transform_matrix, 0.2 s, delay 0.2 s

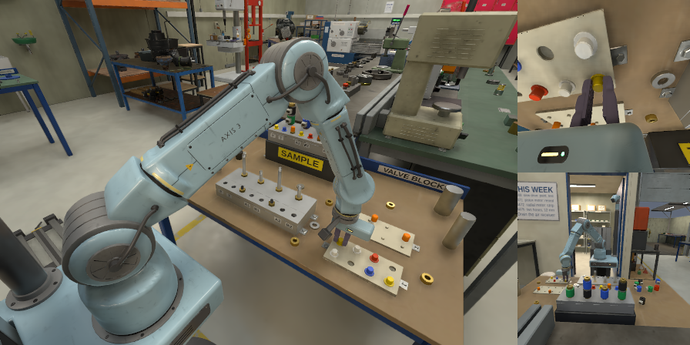R 517 -250 28, 0 0 -100, -2 100 0, 14. Base. Camera -3 -343 572, 67 50 -55, 60 -80 0
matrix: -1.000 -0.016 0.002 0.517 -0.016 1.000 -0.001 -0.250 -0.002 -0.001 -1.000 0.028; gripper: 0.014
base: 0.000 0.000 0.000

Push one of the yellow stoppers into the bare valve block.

matrix: -1.000 -0.017 0.002 0.516 -0.017 1.000 -0.001 -0.249 -0.002 -0.002 -1.000 0.041; gripper: 0.000
